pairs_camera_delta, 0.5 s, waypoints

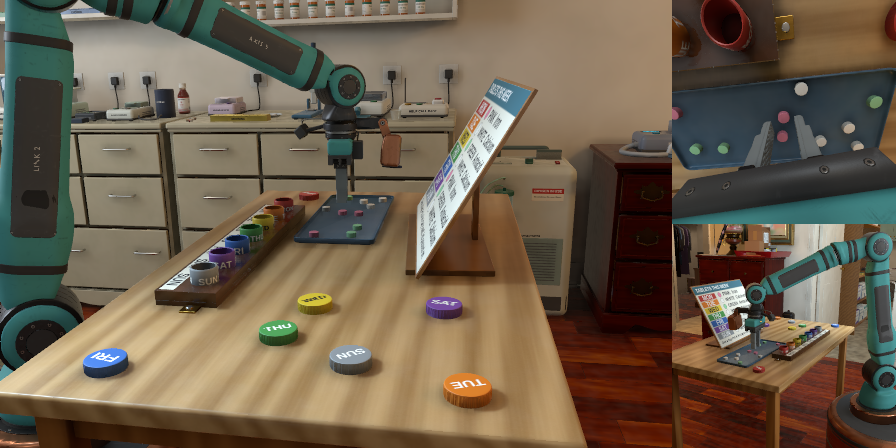R 13 -60 1306, 3 96 27, 7 -27 96, 30. Camera 1091, -3 -96 -26

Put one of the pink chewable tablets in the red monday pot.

position x=+1 y=+26 z=+7
